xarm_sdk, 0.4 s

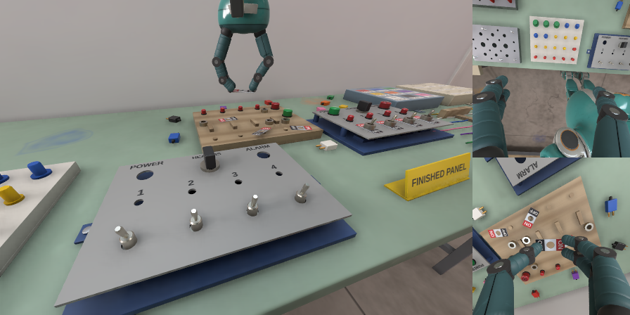R 556 -157 118, 1 -1 -100, 41 91 0, 29, tips 0 -23 145, 12 24 146, -12 23 146. L 306 315 391, 0 0 -100, 0 -100 0, 126, tips 0 75 145, 12 -74 147, -12 -74 147. Base. Head -18 33. Camera 193 -27 182, 80 -26 -55, -30 -95 0
right.set_servo_cartesian([556.1, -157.3, 118.4, -179.9, 0.8, 155.9])
right.set_gripper_position(198)
right.move_thumb(0.0, -22.9, 145.5)
right.move_index(11.5, 23.7, 146.2)
right.move_middle(-11.5, 23.4, 146.3)
left.set_servo_cartesian([306.0, 314.8, 391.1, -179.9, -0.2, -0.1])
left.set_gripper_position(850)
left.move_thumb(0.0, 75.1, 145.4)
left.move_index(11.5, -74.1, 146.5)
left.move_middle(-11.5, -74.1, 146.5)
base.move(0.0, 0.0, 0.0)
head.move(-17.7, 33.0)

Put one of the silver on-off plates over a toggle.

right.set_servo_cartesian([461.0, -84.1, 117.7, -179.6, 0.3, 130.9])
right.set_gripper_position(97)
right.move_thumb(0.0, -13.0, 142.6)
right.move_index(11.5, 16.9, 144.4)
right.move_middle(-11.5, 16.5, 144.5)
left.set_servo_cartesian([306.1, 314.9, 391.0, -179.9, -0.2, -0.1])
head.move(-17.7, 32.9)
